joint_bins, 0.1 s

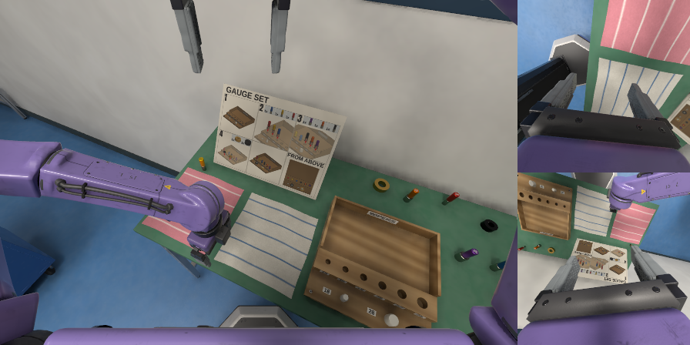R joints 144 3 74 62 94 134 -170, 423 31 556, 0 0 -100, 0 100 0, 94. L joints 110 40 55 135 -73 -75 -2, 321 112 126, 0 0 -100, 91 -41 0, 94. Torso joints 804. Base. Head 0 54. Camera 123 0 711, 59 0 -81, 0 -100 0

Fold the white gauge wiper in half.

126 132 130 136 129 123 141 146 126 127 126 128 122 130 130 146 128 128 128 128 128 128
